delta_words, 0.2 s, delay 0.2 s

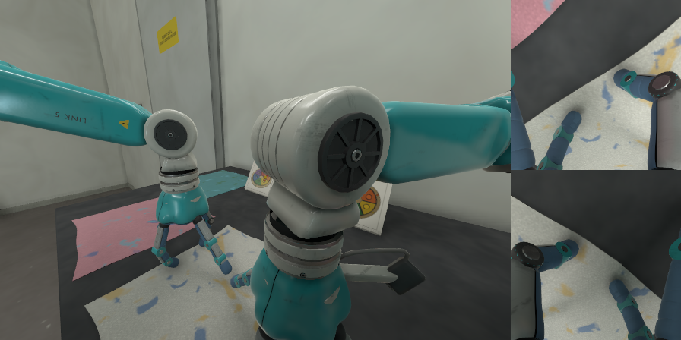R 37 229 119, 0 100 0, -74 0 -67, 44, tips 0 -29 124, 92 0 112, 0 28 123, -96 0 109. L -124 229 267, 0 100 0, 56 0 83, 46, tips 0 30 124, 96 0 109, 0 -29 123, -96 0 109. Base. Camera 242, 0 27 96, 100 0 0

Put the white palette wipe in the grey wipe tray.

R down 2 tipaway 0 close 38t500521491i502500499m500472486r504500503 L left 1 down 4 near 2 tipaway 0 close 46t500480491i494500505m500525488r507500506 B500500500
